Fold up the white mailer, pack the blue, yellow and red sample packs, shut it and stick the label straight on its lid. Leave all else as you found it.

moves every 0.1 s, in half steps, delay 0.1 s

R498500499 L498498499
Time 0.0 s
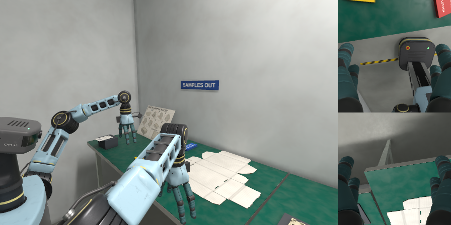C511 R501594368500600500448500586112t519434631i519566631m481566631r481434631e471554300 L441576471500600500552500414111t519566631i519434631m481434631r481566631e373549451

R498498499
R498492499e501494503 L498492499e503494499
R498484499e501486503 L498486499e502486501
R498476499e502476501 L497476498e502476501
R498468499e502468501 L497468498e502470501
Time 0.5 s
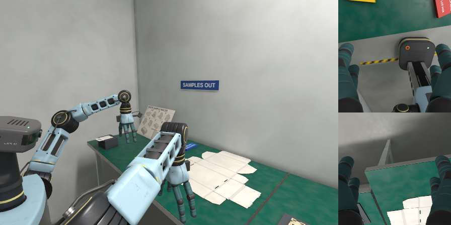C511 R501592368500600500448500586112t519434631i519566631m481566631r481434631e471552300 L441574471500600500552500414111t519566631i519434631m481434631r481566631e373547451

R498460499e502462501 L498460499e503462499
R498452499e501454503 L498452499e504454500
R498444499e501448503 L499444497e505448499
R499436497e500444504 L499436497e506444497
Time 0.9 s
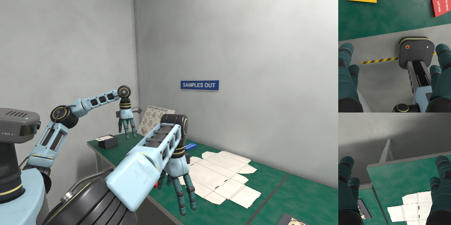C511 R501585368500600500448500586112t519434631i519566631m481566631r481434631e471545300 L441567471500600500552500414111t519566631i519434631m481434631r481566631e373540451

R499430497e500442504 L499430497e509444496
R499432497e500442504 L498434499e508444498
R498440499e501444503 L498440499e504444500
R497442498e501442503 L498442499e503444499
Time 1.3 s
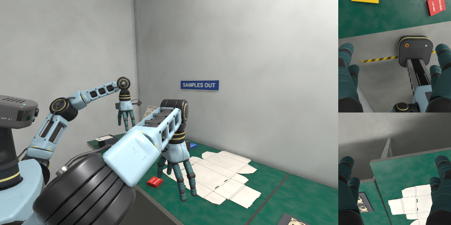C511 R502575368500600500448500586112t519434631i519566631m481566631r481434631e470538300 L441557471500600500552500414111t519566631i519434631m481434631r481566631e373533451

R497444498e501444503 L498442499e503444499
R497442498e501444503 L497440498e503444499
R498444499e501446503 L497444498e502446501
R498444499e501446503 L497444498e503446499
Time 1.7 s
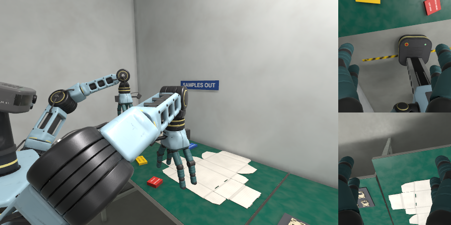C511 R501565368500600500448500586112t519434631i519566631m481566631r481434631e470527300 L441547471500600500552500414111t519566631i519434631m481434631r481566631e373521451

R498446499e501446503 L498446499e503448499
R498446499e501446503 L498446499e504448500
R498444499e501446503 L499444497e504446500
R498444499e501446503 L499444497e503446502
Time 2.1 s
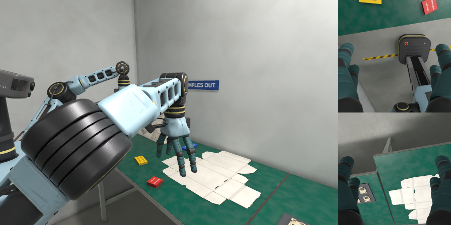C511 R501557368500600500448500586112t519434631i519566631m481566631r481434631e470520300 L441539471500600500552500414111t519566631i519434631m481434631r481566631e373515451

R498444499e502446501 L498446499e502444501
R498442499e501444503 L498444499e503444499
R498444499e501444503 L497444498e503444499
R497444498e501446503 L497442498e503446499
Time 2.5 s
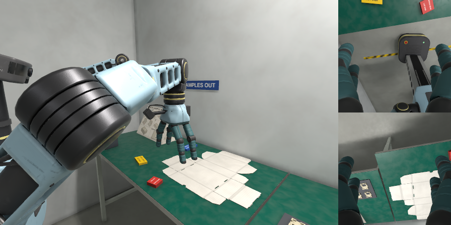C511 R502548368500600500448500586112t519434631i519566631m481566631r481434631e470511300 L441530471500600500552500414111t519566631i519434631m481434631r481566631e373506451

R497446498e502446501 L497444498e504446500
R498442496e501446503 L498442499e504446500
R499442497e501446503 L499444497e504446500
R499444497e501446503 L499444497e504446500
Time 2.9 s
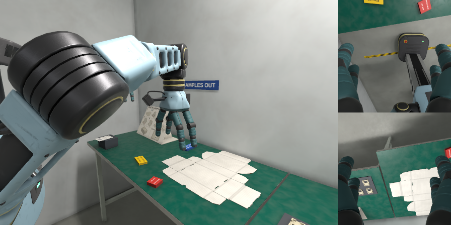C511 R501538368500600500448500586112t519434631i519566631m481566631r481434631e470500300 L441520471500600500552500414111t519566631i519434631m481434631r481566631e373494451

R498446499e501446503 L499446497e502446501
R498444499e501444503 L497444498e503444499
R498442499e501444503 L497442498e504444500
R498444499e501444503 L497442498e503444499
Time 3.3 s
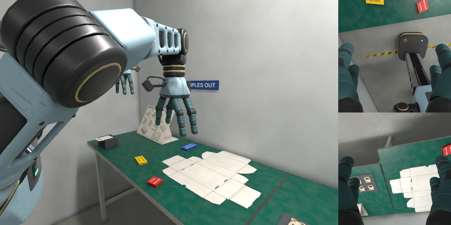C511 R502530368500600500448500586112t519434631i519566631m481566631r481434631e470493300 L441512471500600500552500414111t519566631i519434631m481434631r481566631e373488451

R497444498e501446503 L498442499e504446500
R497444498e501446503 L498444499e504446500
R497442498e501446503 L498444499e504446500
R498444499e502446504 L497444498e504446500
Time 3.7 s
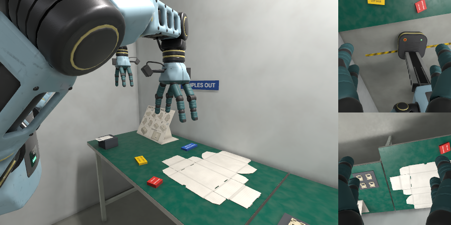C511 R501521368500600500448500586112t519434631i519566631m481566631r481434631e470484300 L441503471500600500552500414111t519566631i519434631m481434631r481566631e373479451

R498446499e502446504 L497446498e502446501
R498446499e502446504 L497444498e502446501
R499442497e501444503 L498442499e504444500
R498440496e501444503 L499440497e505444499
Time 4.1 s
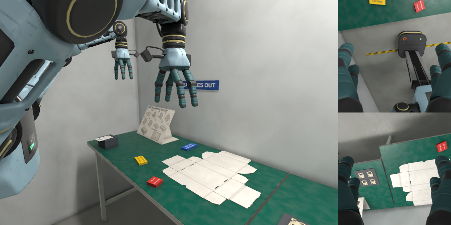C511 R502511368500600500448500586112t519434631i519566631m481566631r481434631e470473300 L441493471500600500552500414111t519566631i519434631m481434631r481566631e373467451

R498442496e501444503 L499442497e504444500
R497442498e501444503 L498442496e504444500
R498444499e502444504 L497444498e502444501
R498446499e503444502 L497448498e501444503
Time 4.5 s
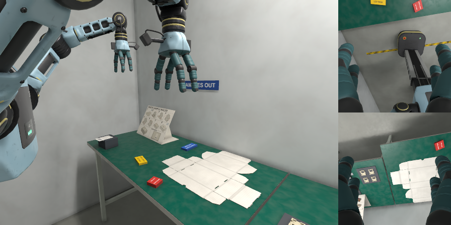C511 R501503368500600500448500586112t519434631i519566631m481566631r481434631e470466300 L441485471500600500552500414111t519566631i519434631m481434631r481566631e373460451

R498454499e504446500 L497456498e498446503
R497462498e503456499 L498464499e501456503
R497472498e502468501 L497472498e502468501
R498482499e501482503 L497480498e504482500
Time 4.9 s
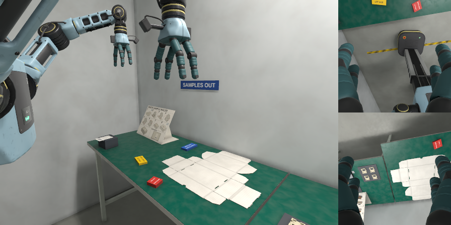C511 R501495368500600500448500586112t519434631i519566631m481566631r481434631e471456299 L441477471500600500552500414111t519566631i519434631m481434631r481566631e372450451

R498488499
R498494499
hold
hold
hold
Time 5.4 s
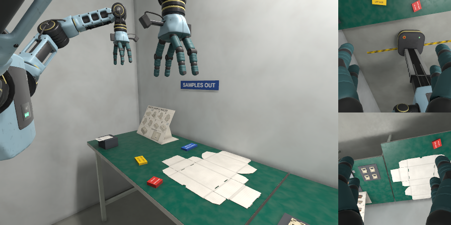C511 R502494368500600500448500586112t519434631i519566631m481566631r481434631e470454300 L441476471500600500552500414111t519566631i519434631m481434631r481566631e372449451

B504500501
B509500502
B516499503
B522499505
B529499506
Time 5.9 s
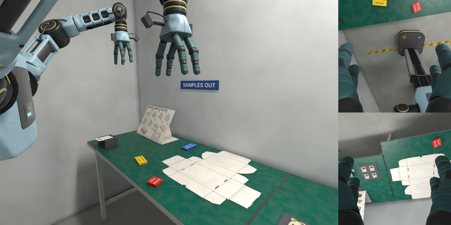C511 R503494370500600500448500585112t519434631i519566631m481566631r481434631e474454302 L443476472500600500552500415111t519566631i519434631m481434631r481566631e375449453

B535499507
B540498508
L498498499 B544498510
B548499511
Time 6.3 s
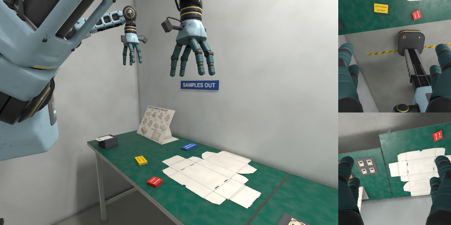C511 R518494381500600500446500584112t519434631i519566631m481566631r481434631e491454314 L455476482500600500554500416111t519566631i519434631m481434631r481566631e388449462

B552499511
B555498511
B557498512
B558498513
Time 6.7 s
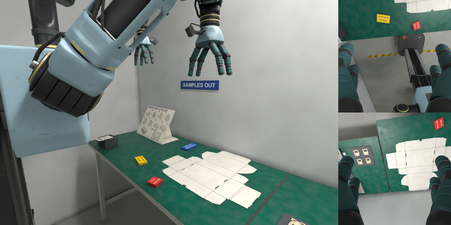C511 R535494397500600500443500582112t519434631i519566631m481566631r481434631e511454328 L469476496500600500557500418111t519566631i519434631m481434631r481566631e404449473

B558499513
B558498512
B557498512
B555498512
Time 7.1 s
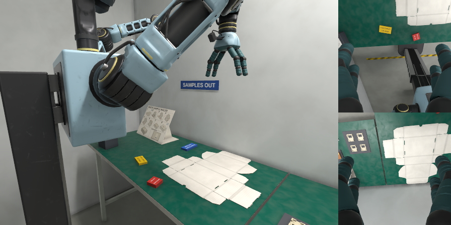C511 R552494412500600500441500581112t519434631i519566631m481566631r481434631e527454341 L483476509500600500559500420111t519566631i519434631m481434631r481566631e416449483

B553499511
B550499510
B546498510
B541498509
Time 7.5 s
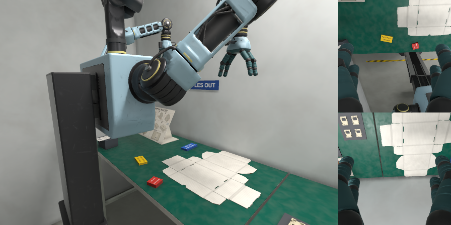C511 R571494431500600500438500578112t519434631i519566631m481566631r481434631e550454360 L498476525500600500562500422111t519566631i519434631m481434631r481566631e433449498

B536499508
B531499507
B525499505
B518499504
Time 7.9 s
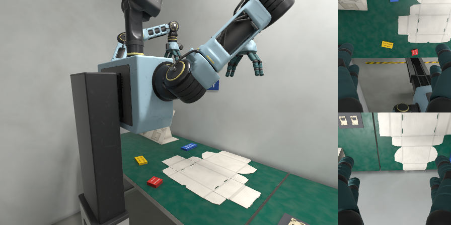C511 R581494441500600500436500577112t519434631i519566631m481566631r481434631e560454368 L506476534500600500564500423111t519566631i519434631m481434631r481566631e440449504

B511500502
B505500501
hold
hold
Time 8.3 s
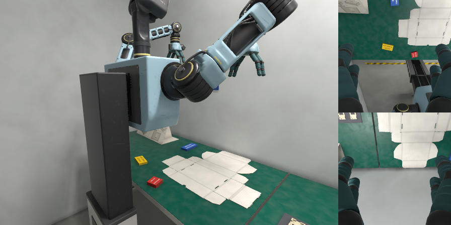C511 R585494445500600500436500577112t519434631i519566631m481566631r481434631e564454372 L509476537500600500564500423111t519566631i519434631m481434631r481566631e444449507

hold
hold
hold
E500507
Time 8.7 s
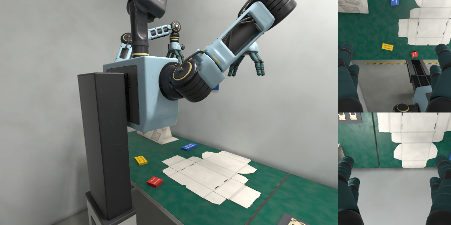C511 R584494445500600500436500577112t519434631i519566631m481566631r481434631e564454373 L509476537500600500564500423111t519566631i519434631m481434631r481566631e444449507

E498529
E496562
E494596
E493617
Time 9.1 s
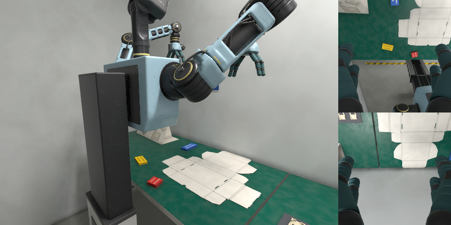C511 R584494445500600500436500577112t519434631i519566631m481566631r481434631e564454372 L509476537500600500564500423111t519566631i519434631m481434631r481566631e444449507

E493620
E494603
E496570
hold
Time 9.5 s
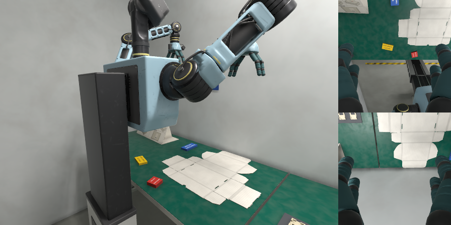C511 R584494445500600500436500577112t519434631i519566631m481566631r481434631e564454372 L509476537500600500564500423111t519566631i519434631m481434631r481566631e444449507

hold
hold
hold
hold
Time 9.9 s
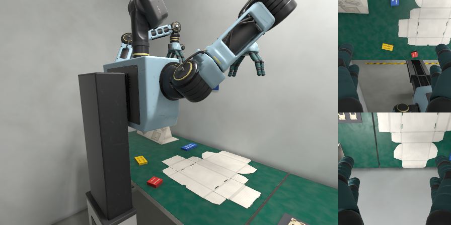C511 R584494445500600500436500577112t519434631i519566631m481566631r481434631e564454372 L509476537500600500564500423111t519566631i519434631m481434631r481566631e444449507

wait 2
L502502497
L515514494498502496500
L538536489495506494500
L566562482491510488500
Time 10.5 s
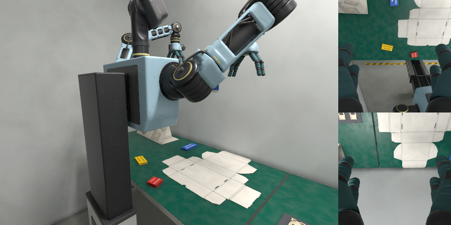C511 R584494445500600500436500577112t519434631i519566631m481566631r481434631e564454372 L511478537501600499564498423111t519566631i519434631m481434631r481566631e445450508

L595588471486512482500e537526521
L619614455481512476500e544534525
L638638434473512470500e550544530
L649660409465510463500e555556537
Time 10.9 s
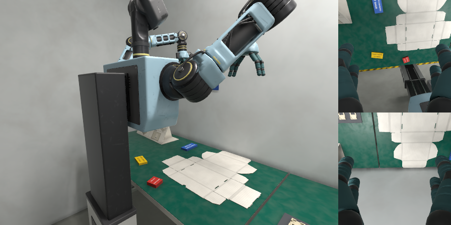C511 R584494445500600500436500577112t519434631i519566631m481566631r481434631e564454372 L529495530511599489557485420111t519566631i519434631m481434631r481566631e452454511

L654674383456504459500e560568540
L651682356445496456500e561582541
L642684332437484457500e561596541
L627680315429472459500e560612540
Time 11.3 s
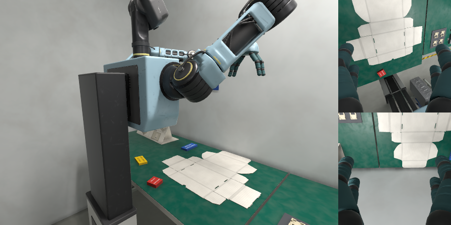C511 R584494445500600500436500577112t519434631i519566631m481566631r481434631e564454372 L554524509530588463551452428111t519566631i519434631m481434631r481566631e462466517

L609670306424458465500e553624535
L583660307420444473500e547638531
L559652316419430484500e542646521
L533644334422418497500
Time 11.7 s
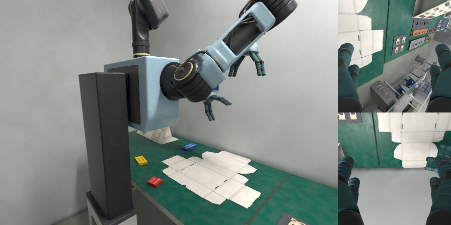C511 R584494445500600500436500577112t519434631i519566631m481566631r481434631e564454372 L570547481551564443554424463111t519566631i519434631m481434631r481566631e470480520

L516630366424404511500
L517606415425386523500e512652494
L527582480419366537500
L530570543414350548500e502628477
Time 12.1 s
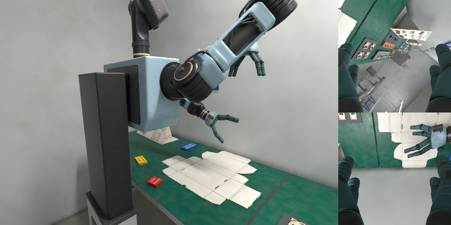C511 R584494445500600500436500577112t519434631i519566631m481566631r481434631e564454372 L575566461577546455561426529111t519566631i519434631m481434631r481566631e475503521

L514574584413342559500e500614470
L479588594414344568500e497602468
L438600579421354575500e497592465
L402604554430368580500e494582465
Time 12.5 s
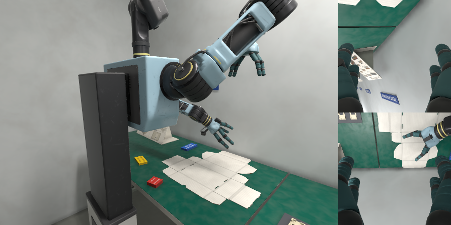C511 R584494445500600500436500577112t519434631i519566631m481566631r481434631e564454372 L578579474578563499522474594111t519566631i519434631m481434631r481566631e475522517

L379596524439384581500e494572465
L370582500447400580500e494562465
L370562482456418575500e493554467
L381544475464436568500e493546470
